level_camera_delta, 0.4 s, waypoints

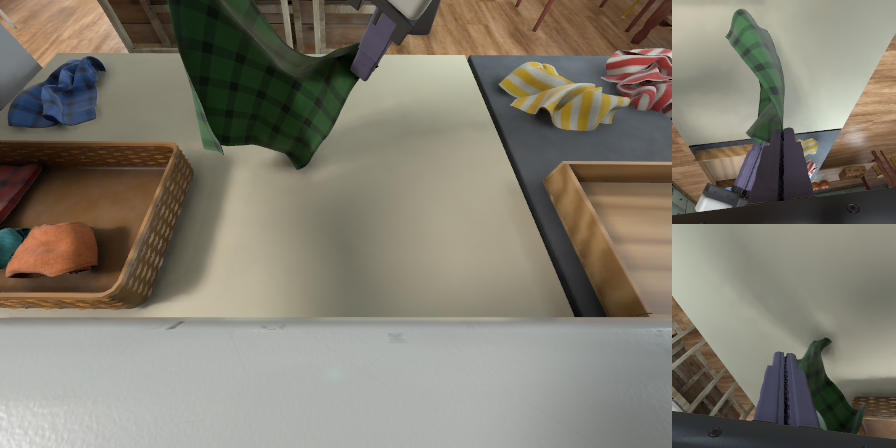R 35 177 320, -22 86 46, -54 28 -79, 2. L -136 64 338, 58 79 19, -18 -10 98, 2. Base. Head 0 60. Camera 1145, 0 87 50, 100 0 0

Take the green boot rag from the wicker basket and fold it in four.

R518472486496483484498 L496513481508506503498 B500500500
